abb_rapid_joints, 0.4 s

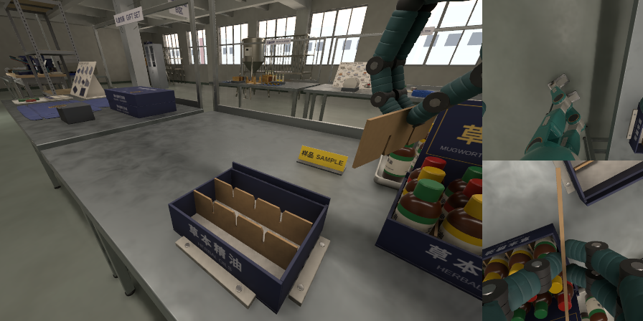R joints 90 59 -64 115 93 -95 42, 412 -143 210, 10 -2 -100, 83 55 7, 0, tips 0 -6 145, 12 8 146, -12 8 146. L joints 37 123 -12 99 -55 104 -22, 293 480 388, -1 0 -100, 83 -56 -1, 126, tips 0 75 145, 12 -74 147, -12 -74 147. Torso joints 485. Base. Head 6 27. Camera 199 9 252, 89 9 -45, 10 -100 0
T_ROB_R: MoveAbsJ [90.1,59.0,-64.1,115.3,93.1,-94.8,42.2], vmax, fine, tool0;
T_ROB_R: g_MoveTo 0.0;
T_ROB_R: Set_thumb [0.0,-6.5,144.9];
T_ROB_R: Set_index [11.5,7.7,145.9];
T_ROB_R: Set_middle [-11.5,7.8,145.8];
T_ROB_L: MoveAbsJ [37.5,123.4,-12.2,98.7,-55.3,103.8,-22.3], vmax, fine, tool0;
T_ROB_L: g_MoveTo 126.1;
T_ROB_L: Set_thumb [0.0,75.1,145.4];
T_ROB_L: Set_index [11.5,-74.1,146.5];
T_ROB_L: Set_middle [-11.5,-74.1,146.5];
Set_torso [485.1];
Set_base [0.0,0.0,0.0];
Set_head [5.7,26.9];

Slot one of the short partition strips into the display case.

T_ROB_R: MoveAbsJ [91.6,42.3,-68.1,107.3,86.1,-92.8,36.3], vmax, fine, tool0;
T_ROB_R: Set_thumb [0.0,13.4,133.6];
T_ROB_R: Set_index [11.5,-7.1,139.1];
T_ROB_R: Set_middle [-11.5,-7.0,139.0];
T_ROB_L: MoveAbsJ [37.6,123.5,-12.3,98.7,-55.2,103.8,-22.3], vmax, fine, tool0;
